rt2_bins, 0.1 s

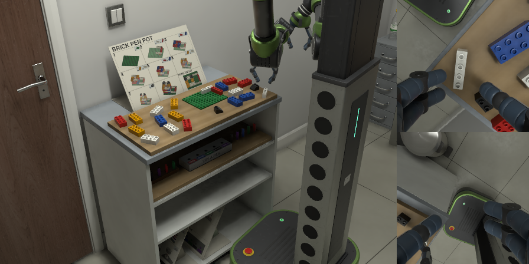R 286 -397 205, 0 0 -100, -87 -50 0, 46, tips 0 -32 145, 12 31 147, -12 31 147. L 334 -207 97, -3 -1 -100, 87 48 -3, 37, tips 0 27 146, 12 -26 146, -12 -27 146. Base. Camera -683 1331 930, 58 -63 -51, -75 -66 -3

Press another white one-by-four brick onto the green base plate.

0 128 128 128 128 128 128 162 128 128 128 128 128 128 128 128 128 128 128 128 128 128 128 182 128 128 128 128 128 128 128 128 128 128 128 128
